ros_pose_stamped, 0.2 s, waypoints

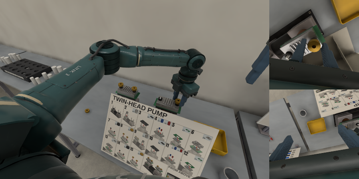R 394 -137 476, 0 0 -100, 0 100 0, 110. L 540 43 218, 0 0 -100, -65 -76 0, 37. Base. Head 29 40. Camera 104 41 610, 67 37 -64, 48 -88 0
right_pose: {position: {x: 0.3936, y: -0.1365, z: 0.4764}, orientation: {x: 0.000, y: -1.000, z: 0.001, w: 0.000}}
right_gripper: {position: 0.1100}
left_pose: {position: {x: 0.5398, y: 0.0432, z: 0.2175}, orientation: {x: -0.939, y: 0.344, z: 0.001, w: 0.001}}
left_gripper: {position: 0.0372}
base: {forward: 0.0000, left: 0.0000, turn_left: 0.000}
head: {pan: 0.498, tilt: 0.700}

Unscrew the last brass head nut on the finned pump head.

right_pose: {position: {x: 0.3936, y: -0.1364, z: 0.4769}, orientation: {x: 0.000, y: -1.000, z: 0.001, w: 0.000}}
left_pose: {position: {x: 0.5398, y: 0.0432, z: 0.2185}, orientation: {x: -0.945, y: 0.328, z: 0.001, w: 0.001}}
left_gripper: {position: 0.0002}
